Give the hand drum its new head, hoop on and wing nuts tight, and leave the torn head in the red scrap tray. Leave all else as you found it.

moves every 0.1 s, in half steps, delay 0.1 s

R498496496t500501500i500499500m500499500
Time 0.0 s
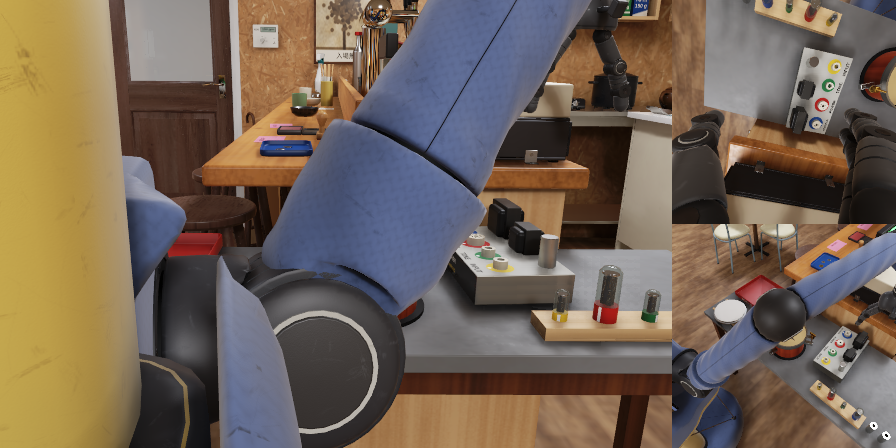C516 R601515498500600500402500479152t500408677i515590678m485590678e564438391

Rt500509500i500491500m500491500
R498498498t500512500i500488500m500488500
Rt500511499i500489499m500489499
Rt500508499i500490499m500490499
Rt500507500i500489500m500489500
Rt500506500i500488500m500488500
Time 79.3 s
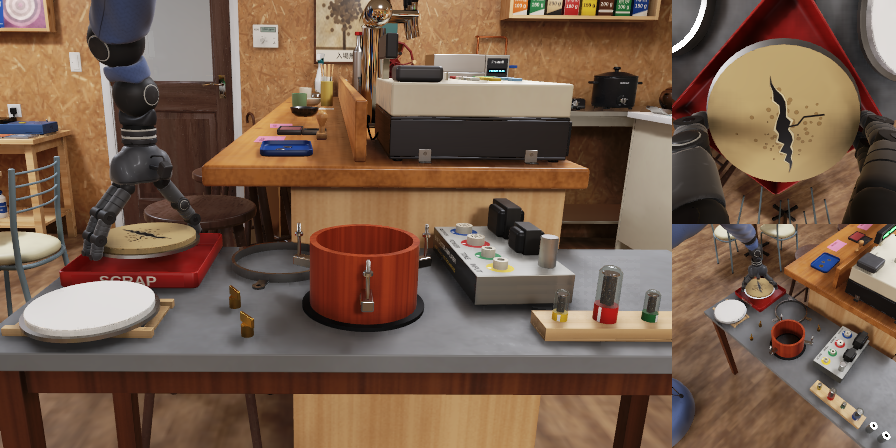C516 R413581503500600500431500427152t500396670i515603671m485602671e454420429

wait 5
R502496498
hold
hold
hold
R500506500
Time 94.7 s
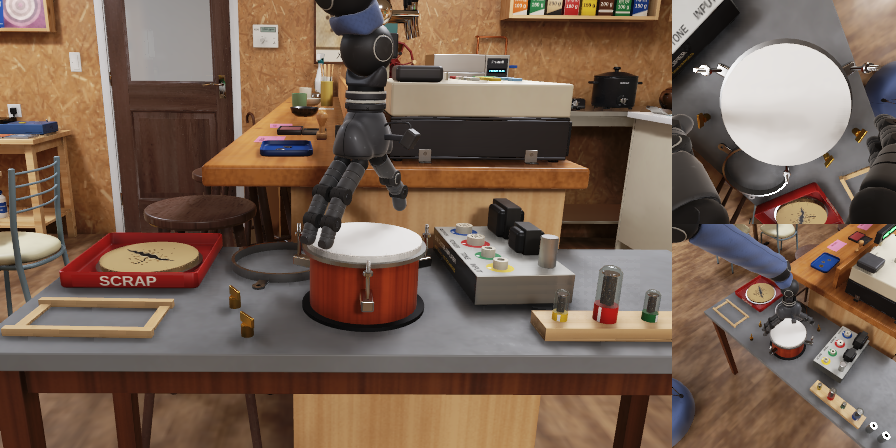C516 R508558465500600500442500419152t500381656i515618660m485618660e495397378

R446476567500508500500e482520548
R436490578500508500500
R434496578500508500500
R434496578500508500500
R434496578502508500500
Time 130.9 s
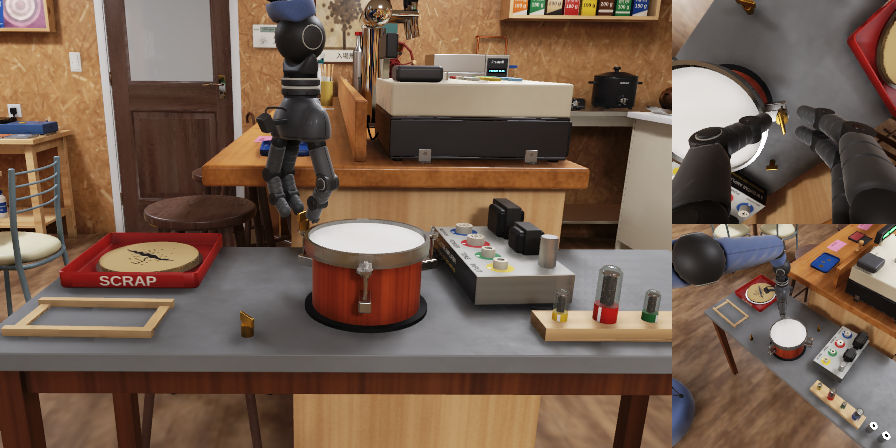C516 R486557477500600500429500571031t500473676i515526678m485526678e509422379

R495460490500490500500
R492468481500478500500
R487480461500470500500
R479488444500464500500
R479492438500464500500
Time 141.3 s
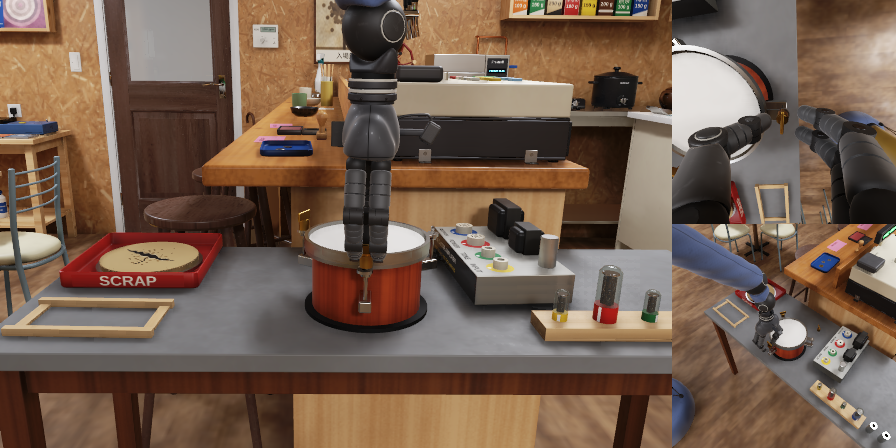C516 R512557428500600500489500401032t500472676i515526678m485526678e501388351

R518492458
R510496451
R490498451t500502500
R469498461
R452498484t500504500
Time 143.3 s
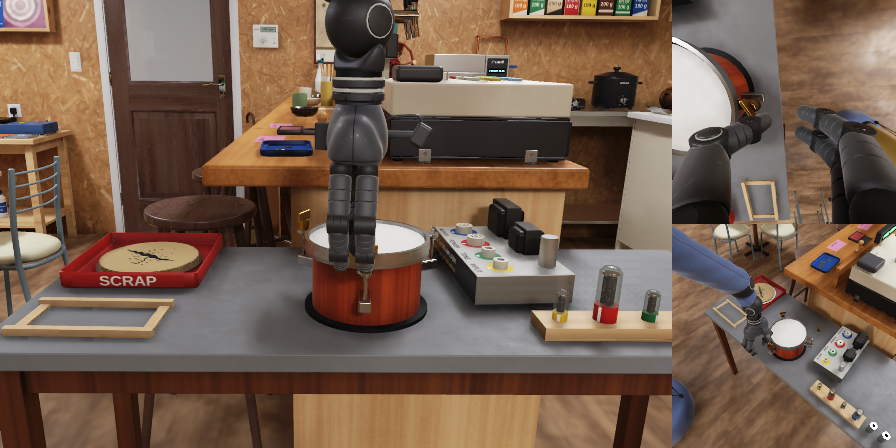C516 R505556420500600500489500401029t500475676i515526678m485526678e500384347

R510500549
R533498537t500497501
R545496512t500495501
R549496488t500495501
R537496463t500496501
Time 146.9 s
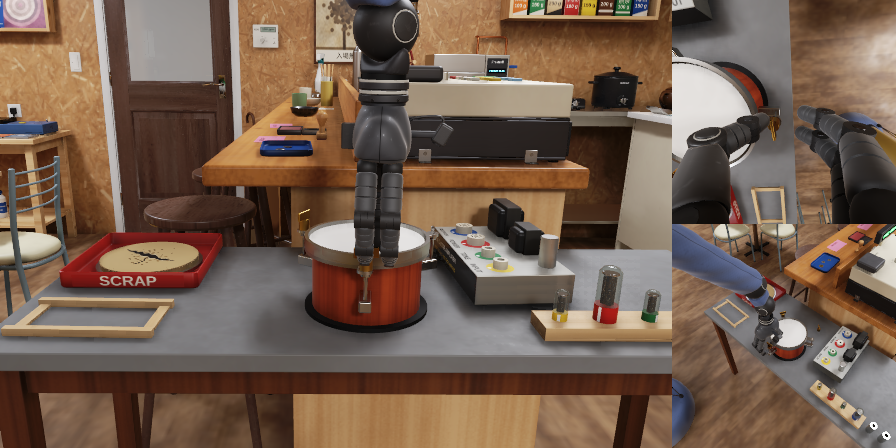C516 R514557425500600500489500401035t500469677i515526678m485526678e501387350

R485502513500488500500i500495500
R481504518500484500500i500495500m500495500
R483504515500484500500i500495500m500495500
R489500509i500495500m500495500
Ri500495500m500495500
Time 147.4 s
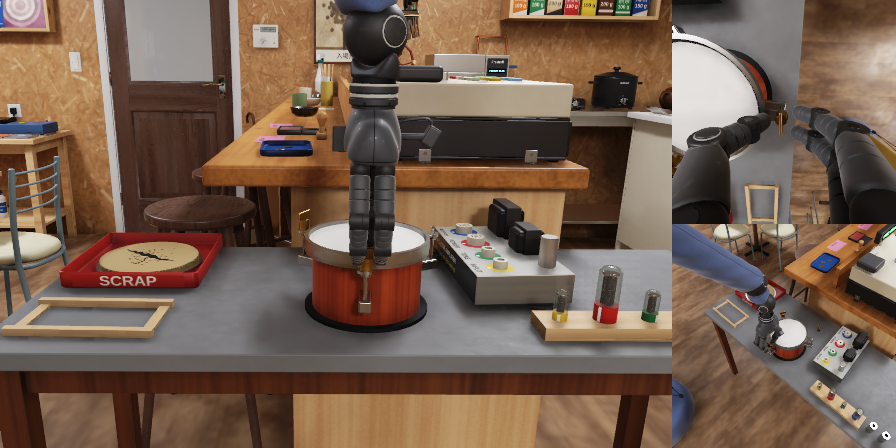C516 R510559429500600500500500400025t500471676i515518678m485518678e500388354

Ri500495500m500495500
Ri500495500m500495500
Ri500495500m500495500
R500498498i500495500m500495500
Ri500495500m500495500
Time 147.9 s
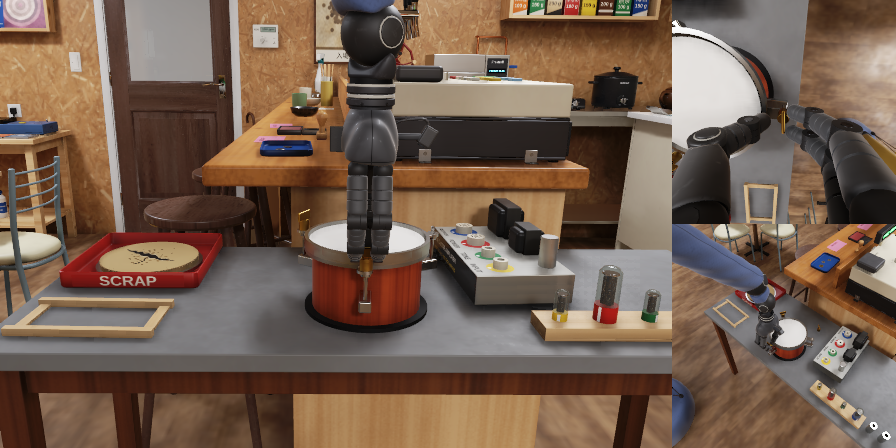C516 R510559429500600500500500400018t500471676i515511678m485512678e500388354

Rt500502500i500499499m500498499
Rt500510497i500494496m500493496
Rt500520493i500486493m500486493
Rt500526489i500480490m500479490
Ri500482491
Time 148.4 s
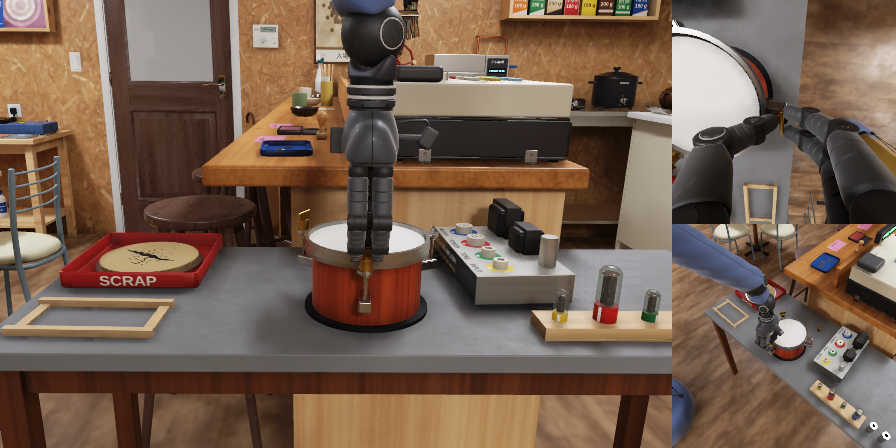C516 R510559429500600500500500400000t500485672i515506676m485508677e501388354

Rt500516493i500480491m500479490
Rt500516493
hold
hold
R498494502502498500500
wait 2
R498494504502542500500
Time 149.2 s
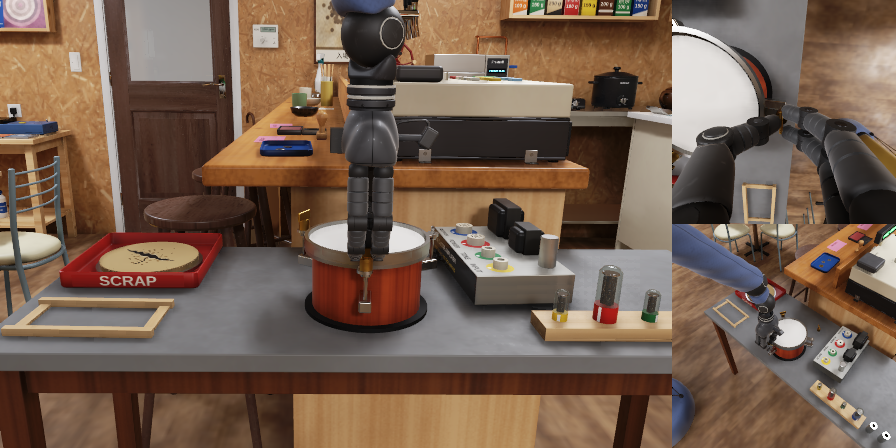C516 R510559429500600500501500400000t500485673i515506677m485507677e500388354

R498494504502586500500
R500494504500600500500
R500496502500602500500
R500494502502604500500
R500494500502602500500
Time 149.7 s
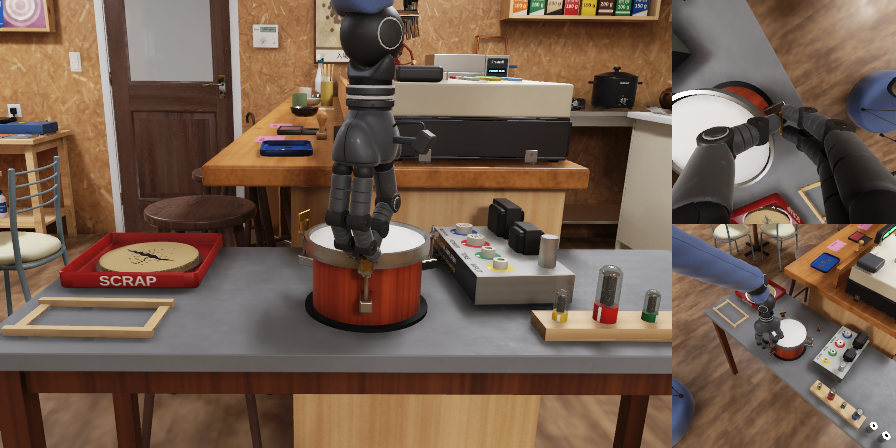C516 R510559429500600500423500436000t500485673i515505677m485507677e508395348

R502494500500602500500
R502494500500602500500
R500494498500602500500
R500494496500602500500
R502496496500600500500t500518492i500485492m500478489
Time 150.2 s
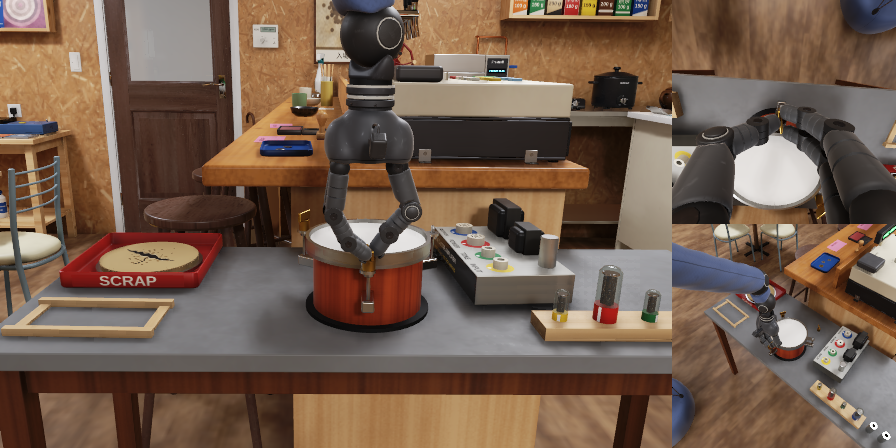C516 R510559430500600500401500517000t500484673i515502676m485509678e515403342

R501496494500592500500
R499496494500562498500i500488493m500475487
R499496494498526498500
Rt500519491i500491495m500471486
hold
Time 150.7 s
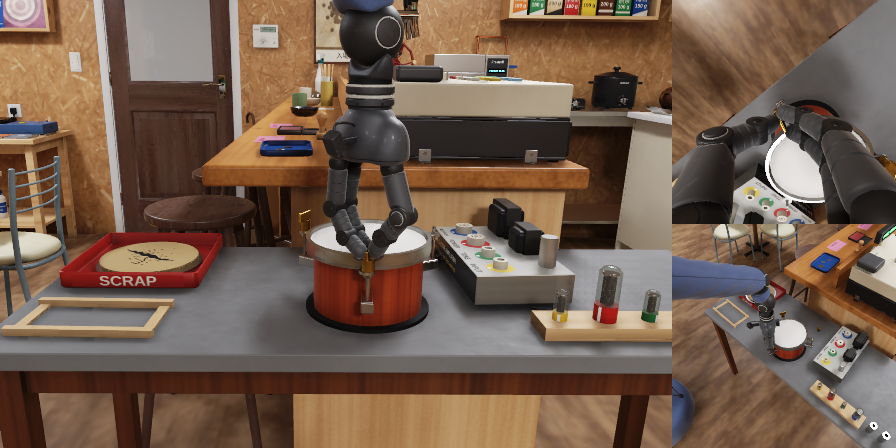C516 R510559430500600500424500565000t500483674i515500675m485512679e517406340

hold
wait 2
Rt500511495i500496498m500483493
Rt500501500i500499500m500498500
R502496496500502500500t500499500i500501500m500501500
Rt500498500i500503500m500502500
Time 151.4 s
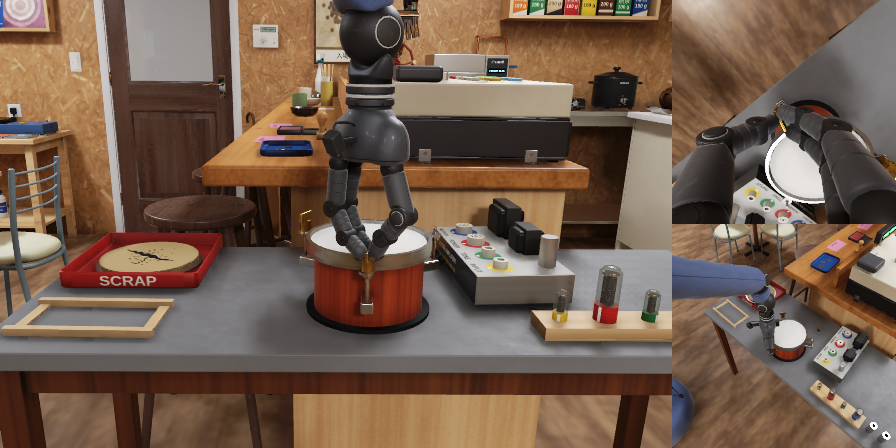C516 R510558430500600500424500565003t500482674i515501676m485514680e517406339

R500498496t500497499i500504499m500503499
Rt500492501i500512501m500509499
Rt500486502i500522502m500515498
Rt500489503m500511499
Rt500496502i500514502m500505500
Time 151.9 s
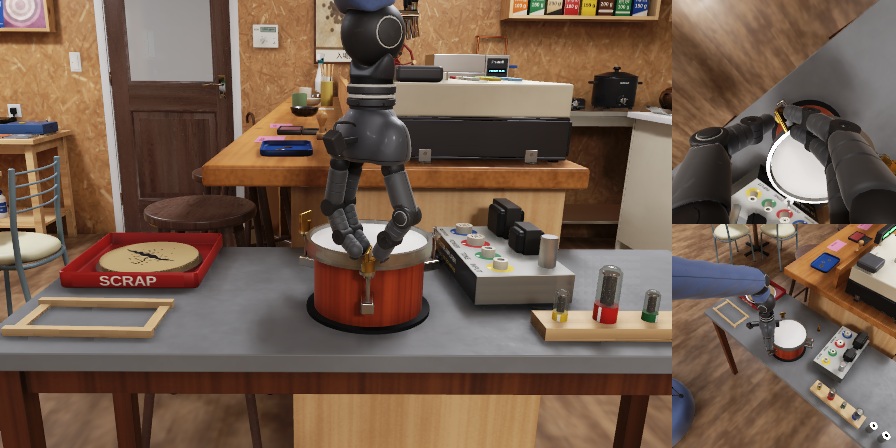C516 R510559429500600500425500566031t500469676i515520677m485527678e517406339

Rt500502501
Rt500504500m500499500
hold
R498488498
R498470498
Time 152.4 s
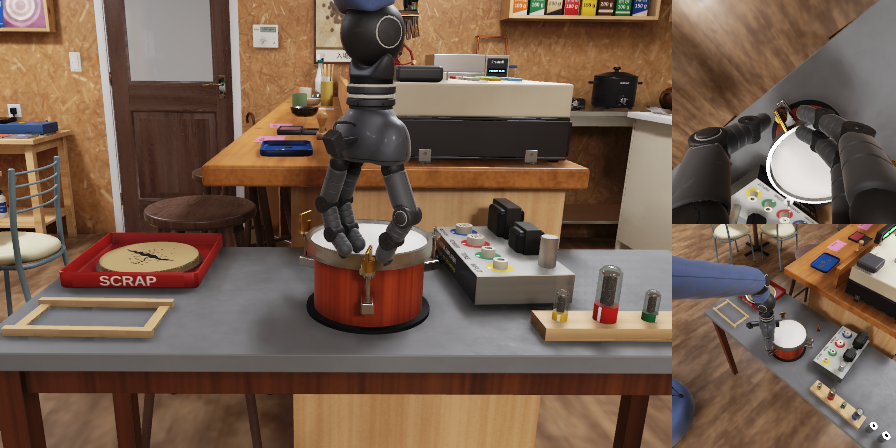C516 R510558429500600500424500566032t500472677i515526678m485527678e517406339

R500460504500496500500
R501462516500484500500
R507472536500474500500
R511484563500468500500
R515494579500466500500
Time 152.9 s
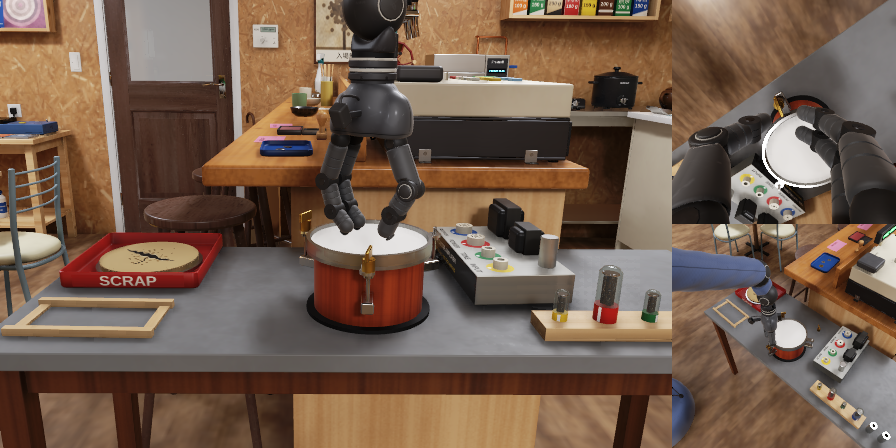C516 R512550438500600500414500551032t500472677i515526678m485527678e515403343

R513498583500466500500
R513496579500464498500
R513496577502464498500
R513496577502464500500
R515496577502464500500
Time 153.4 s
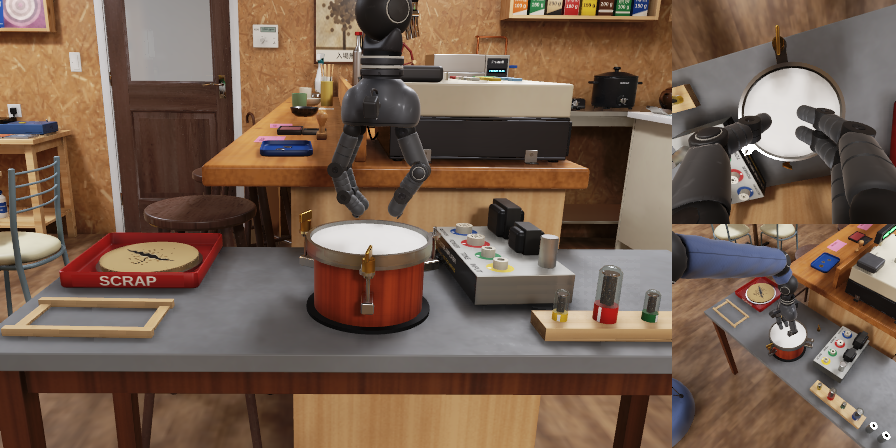C516 R516550460499600499402500520032t500472677i515526678m485527678e511409362

R515496577502464498500
R515496577502466498500
R514496575502466498500
R514496569502468500500e484542566
R513496563502470500500e485544560
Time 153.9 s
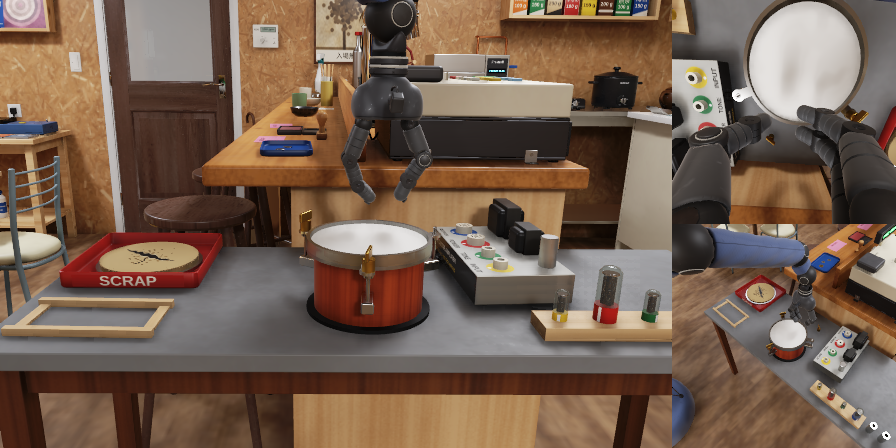C516 R521550482500600499401500487032t500472677i515526678m485527678e505415380

R511498561502470500500e481546562
R511500561502470498500e483554560
R509504557502470498500e489564555
R508510547502472498500e490566551
R508516542502472500500e488564547
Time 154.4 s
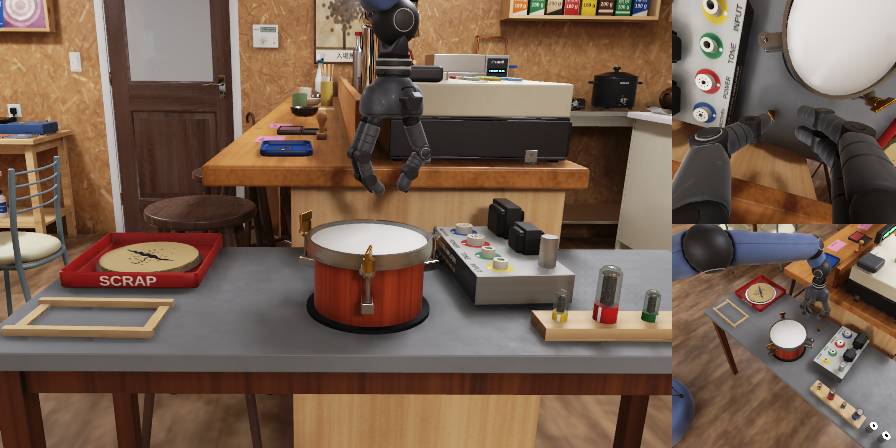C516 R524551497500600499408500462032t500472677i515526678m485527678e501427394

R507520534502472500500e486556545
R504524528502474498500e478538544
R502532524502472498500e472532547
R502542520502468500500
R503554516502466500500
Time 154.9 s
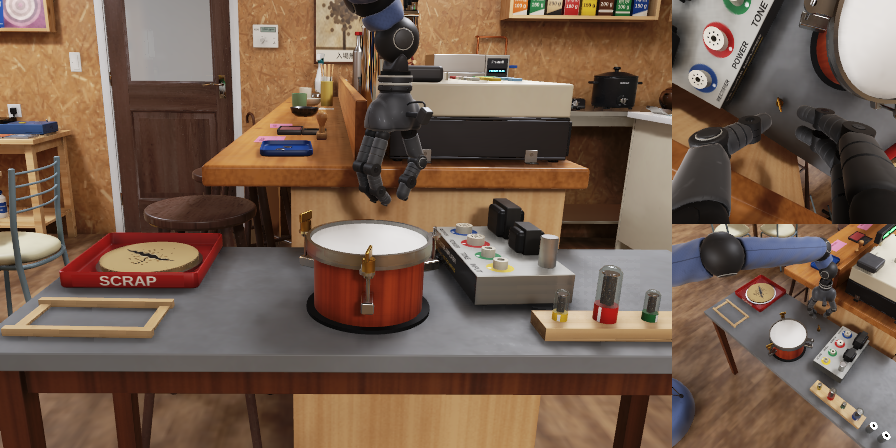C516 R526561507500600499424500436032t500472677i515526678m485527678e496436404

R501560508502468500500
R500556502502472500500
R498542496502480500500
R497526494502488500500
R497516494
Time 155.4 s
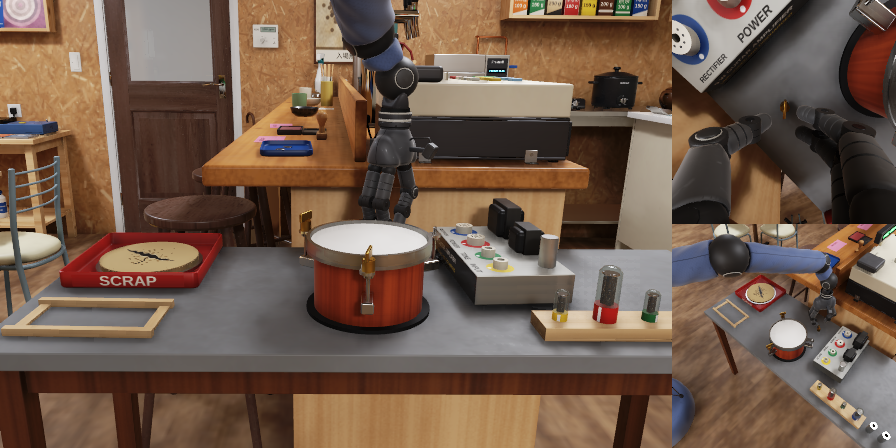C516 R526575509500600499439500420032t500472677i515526678m485527678e494442409

R499510494
R500504496
hold
R498496496
hold
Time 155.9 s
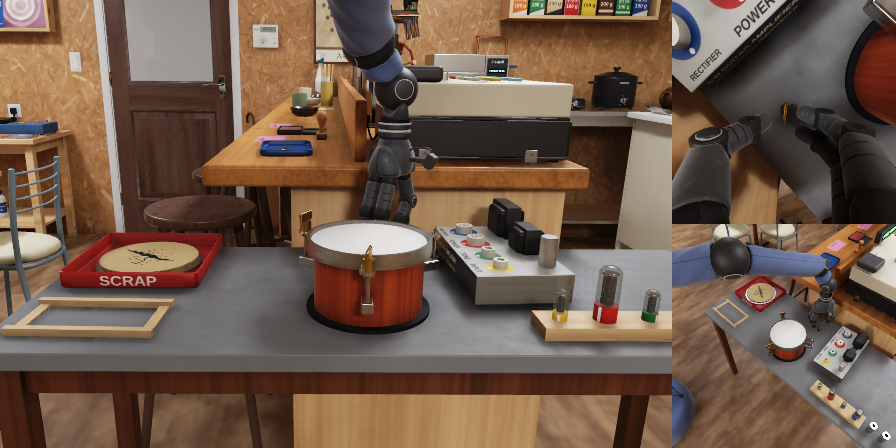C516 R526578509500600500440500420032t500472677i515526678m485527678e494443409

hold
R497510494500504500500t500503500i500497500m500496500
R499524492500506500500t500505500i500495500m500495500
R499530492t500505500i500495500m500495500
R499526494502502500500t500505500i500495500m500495500
R500514496t500505500i500495500m500495500
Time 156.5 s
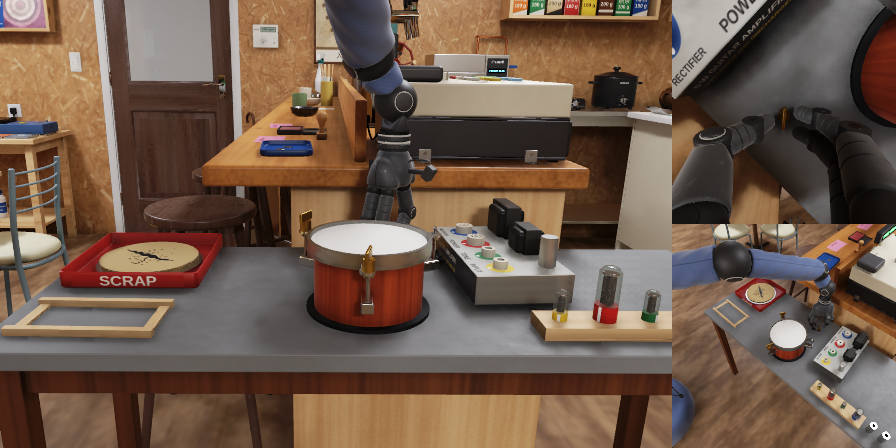C516 R526584509500600500438500422021t500477677i515521678m485522678e494447410

Rt500505500i500495500m500495500
Rt500505500i500495500m500495500
R497494494t500505500i500495500m500495500
Rt500505500i500495500m500495500
Rt500505500i500495500m500495500
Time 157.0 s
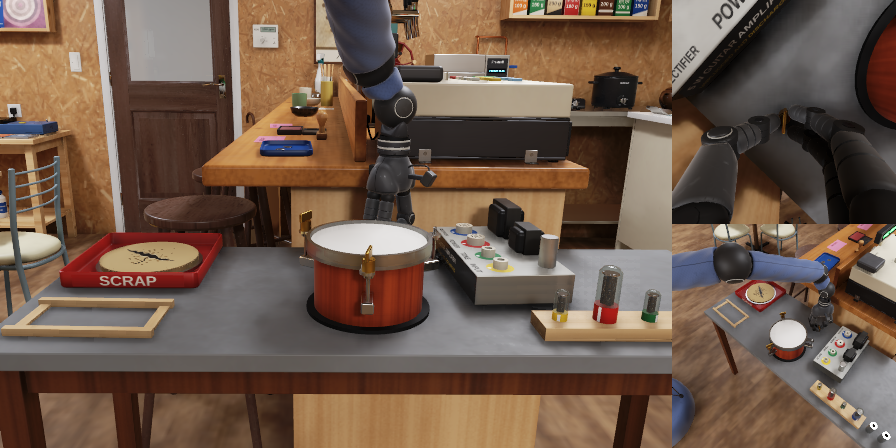C516 R526585509500600500438500422006t500485677i515514678m485514678e494448410

Rt500505500i500495500m500494500
Rt500499500i500499500m500498500
Rt500503499i500498499m500498499
Rt500506497i500496498m500496498
Rt500509496i500494497m500495497
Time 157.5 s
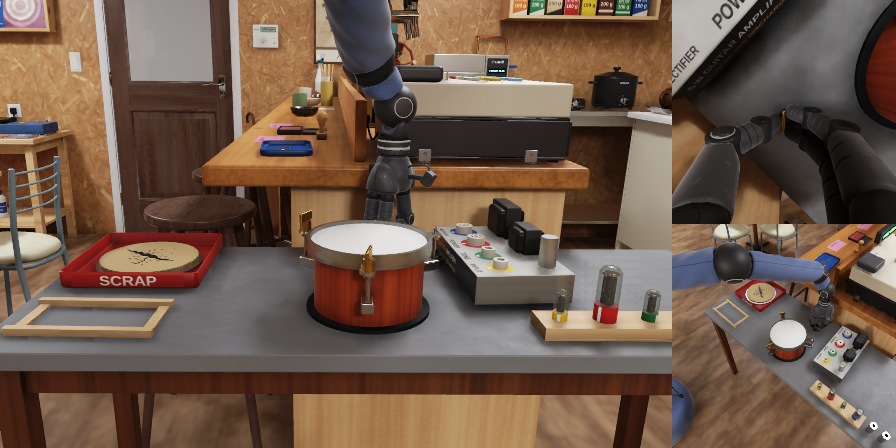C516 R526585509500600500438500422002t500487677i515511678m485512678e494448410

hold
Rt500508497i500494498m500494498
Rm500494498
R497492494
hold
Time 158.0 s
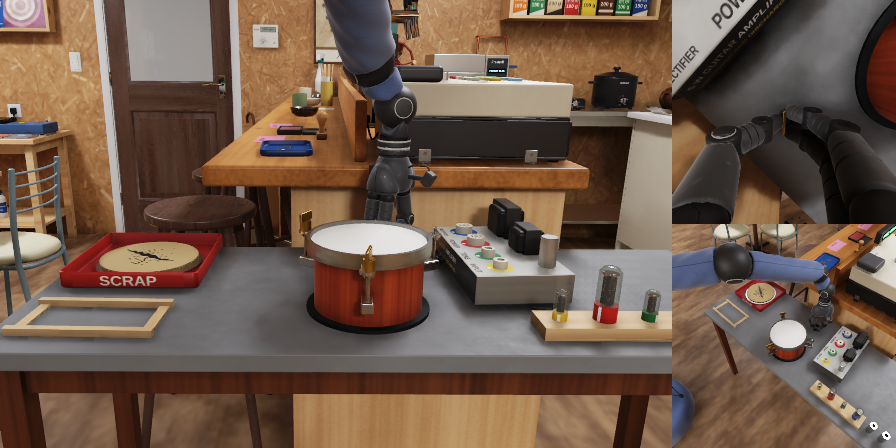C516 R526585509500600500438500422001t500488676i515511678m485511678e494447410

hold
R499474494
R499452494
R498424496
R497404494
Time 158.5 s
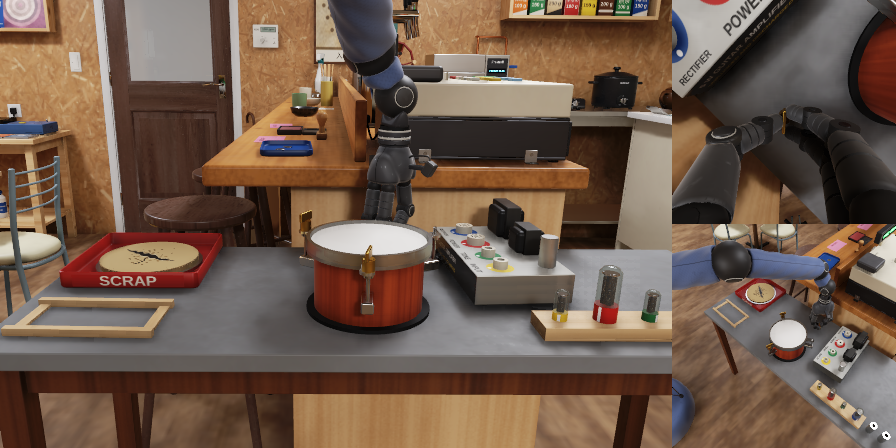C516 R526577509500600501438500422001t500488676i515511678m485511678e495442408

R499392490e480440500
R502394482e478434498
R505412469e485438489
R510432457e487438485
R513446447e488440479
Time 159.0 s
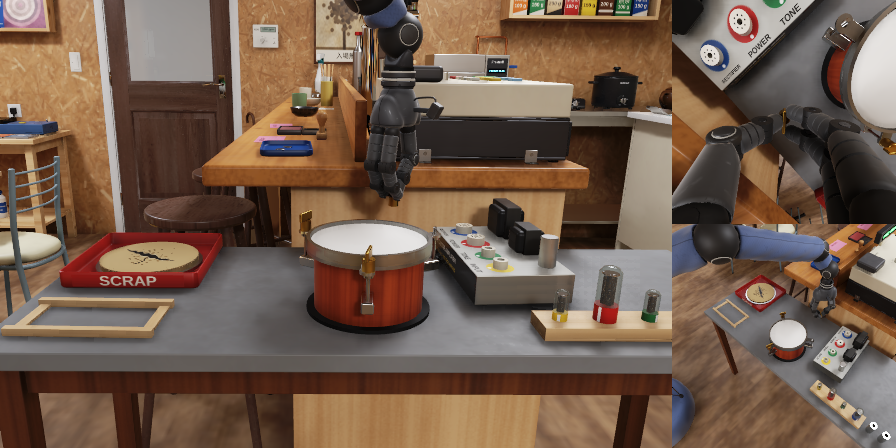C516 R528551502500600501438501422001t500488676i515511678m485511678e493421400

R518462430e493440470
R523478414e497442464
R526490405e508456457
R525500412e522482456
R519512436
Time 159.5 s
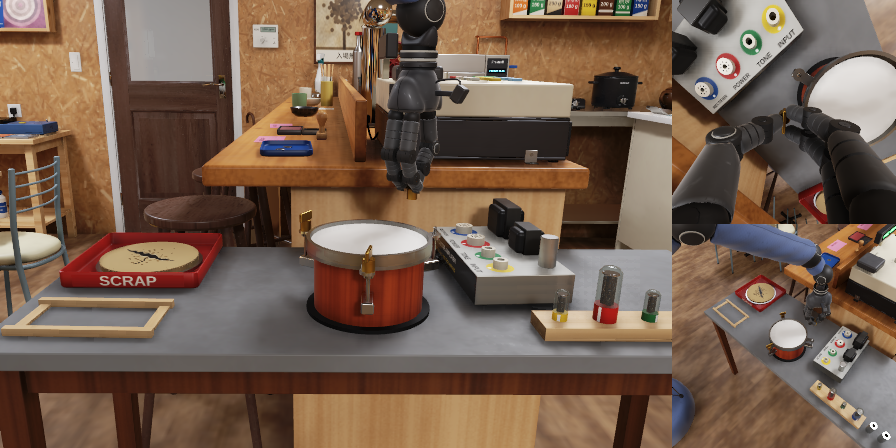C516 R534548481500600501438501422001t500488676i515511678m485511678e495404385

R509520461
R502520482
R499512494
R500506498
hold
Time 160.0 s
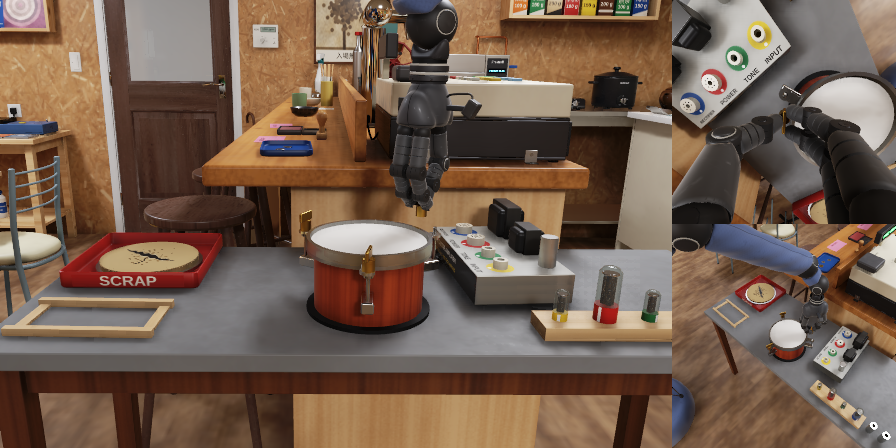C516 R535553476500600500438500422001t500488676i515511678m485511678e498406383

R500498496
hold
R498496498
hold
hold
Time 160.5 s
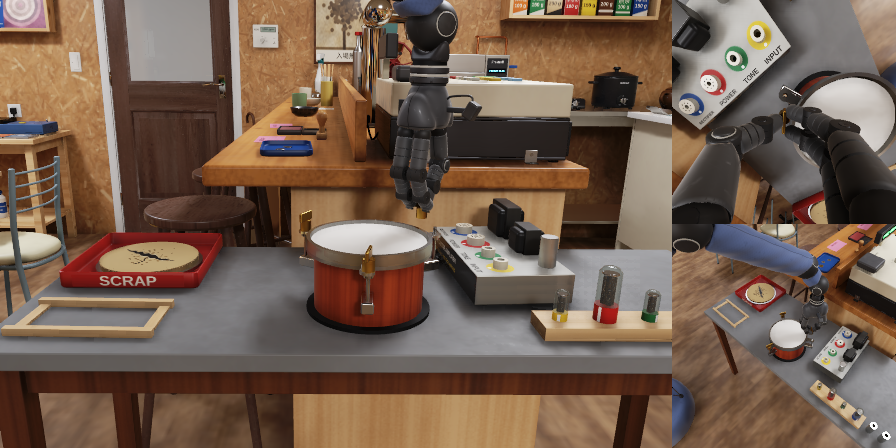C516 R535553476500600500438500422001t500488676i515511678m485511678e498406383

hold
R500496498
R500498498
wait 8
R511496487
R522498478
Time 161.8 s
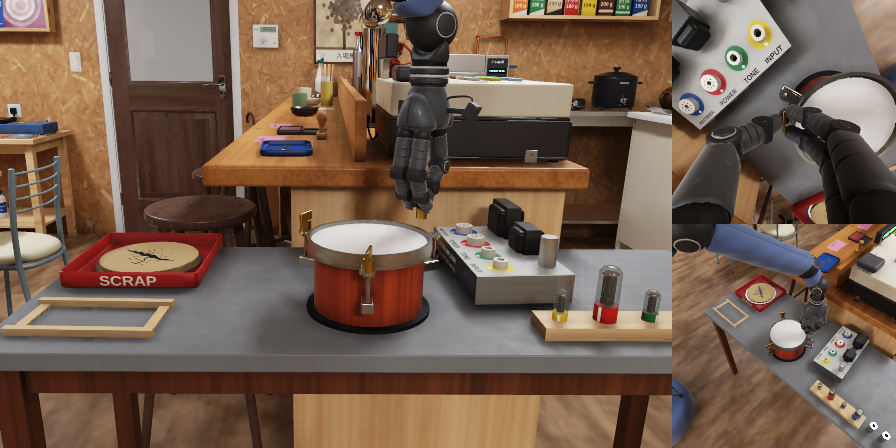C516 R535553476500600500438500422001t500488676i515511678m485511678e498406383

R522498478
R517500483
R507500491
R502502496
R500502496
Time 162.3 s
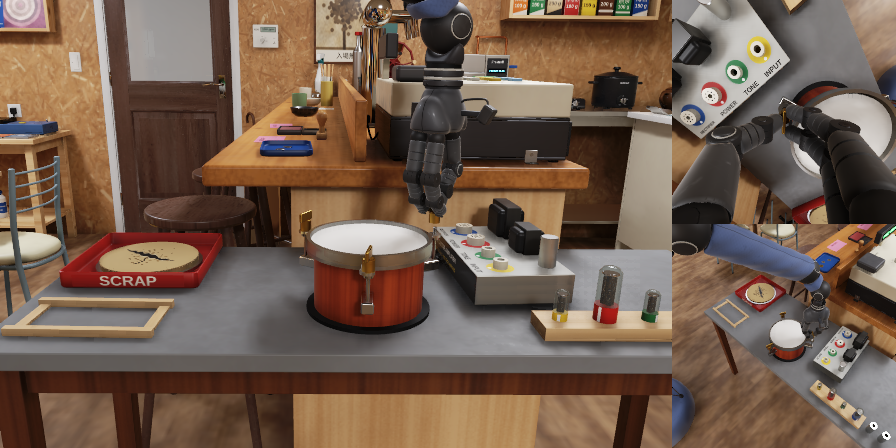C516 R540554473500600500438500422001t500488676i515511678m485511678e499406382

R500502496
R500506496
R498508498
R498506498
hold
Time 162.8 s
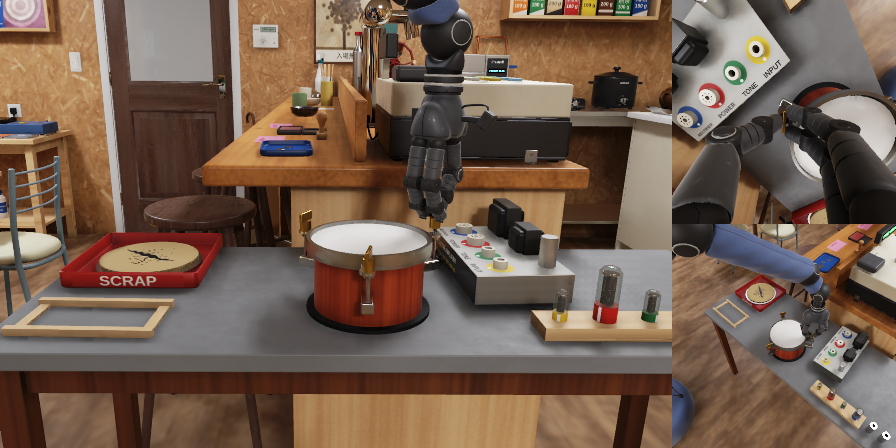C516 R540557473500600500438500422001t500488676i515511678m485511678e500408382

hold
hold
Rt500504499i500497499m500497499
Rt500501500i500499500m500499500
Rt500499500i500502500m500502500
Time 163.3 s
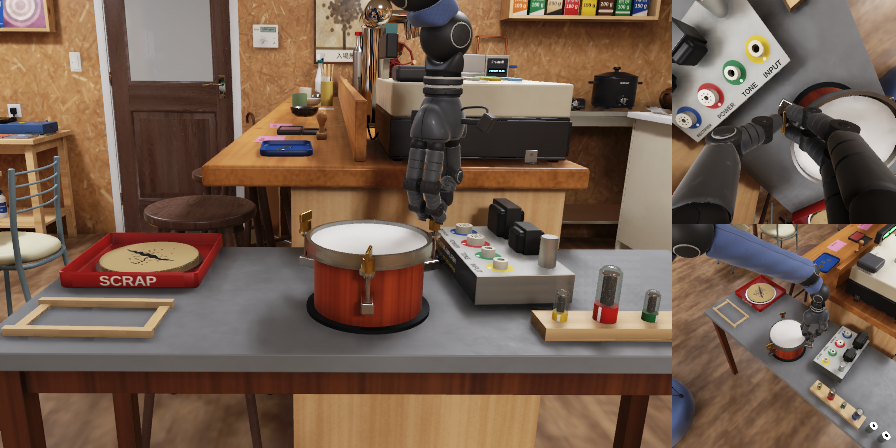C516 R540557473500600500438500422001t500487677i515511678m485512678e500408382

Rt500497500i500503500m500503500
Rt500496499i500504499m500504499
Rt500492500i500508500m500507500
Rt500487500i500513500m500512500
hold
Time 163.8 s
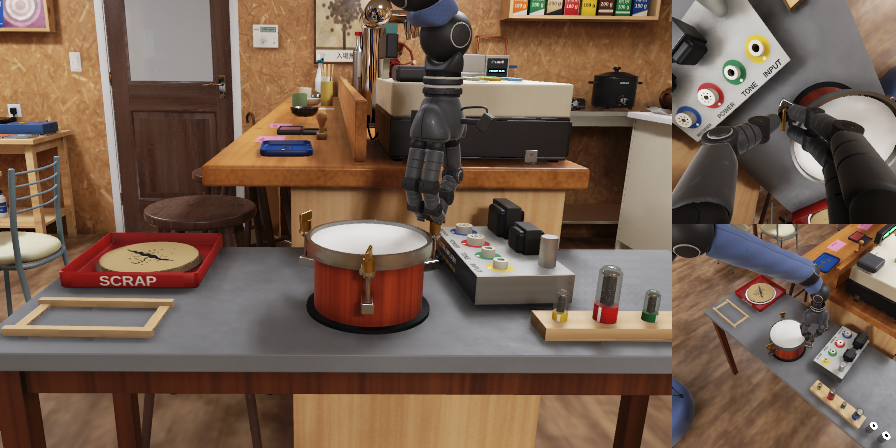C516 R540557473500600500438500422018t500479677i515520678m485520678e500408382

hold
hold
hold
hold
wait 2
R502492478
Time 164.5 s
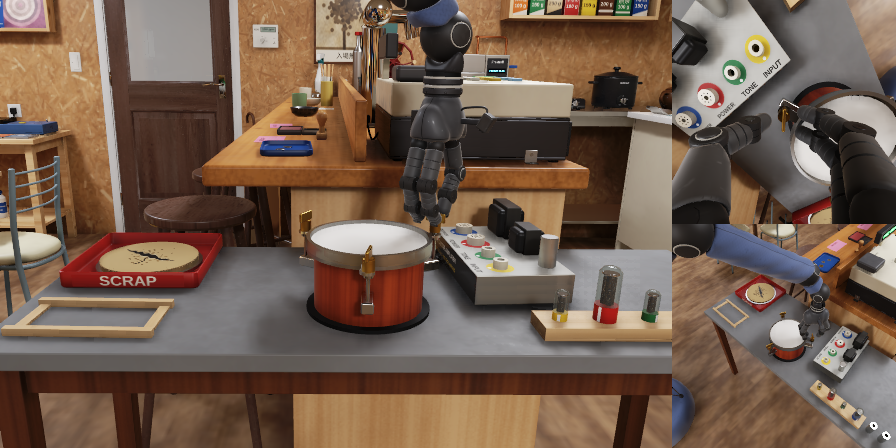C516 R540557472500600500438500422032t500472677i515527678m485526678e500408382

R505490459
R498490448
R484494449
R465498463498500500500
R452498484t500503499
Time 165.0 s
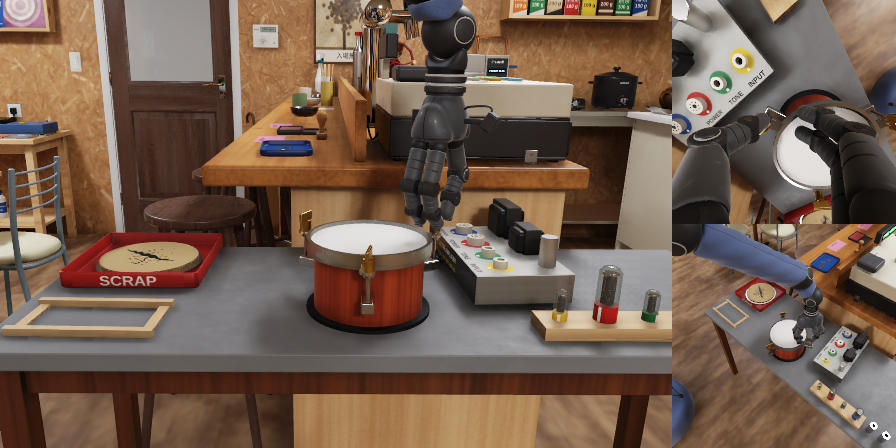C516 R537556462500600501438501422035t500469677i515527678m485526678e501402374

R453498510t500504499
R463500533
R488500545t500502500
R514498547t500499501
R537496533t500496501
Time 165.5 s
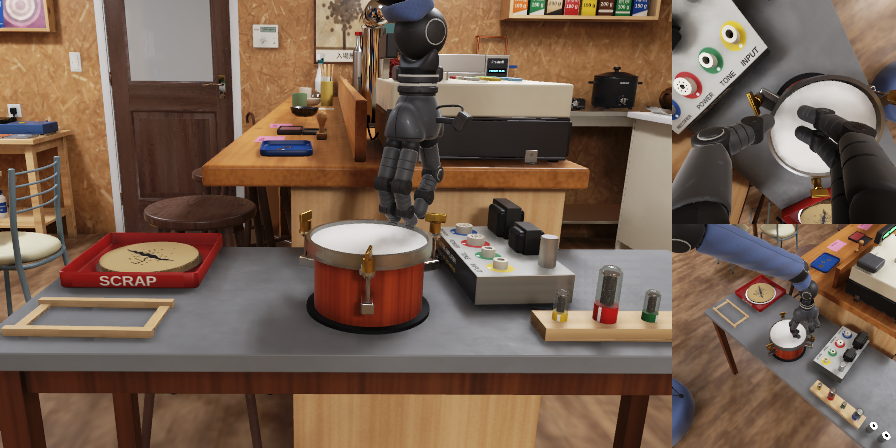C516 R531556470500600500438500422027t500477675i515527678m485526678e499405380

R549498512t500495501
R547496484t500494501
R535494463t500495501
R512494449t500496501
R485496447
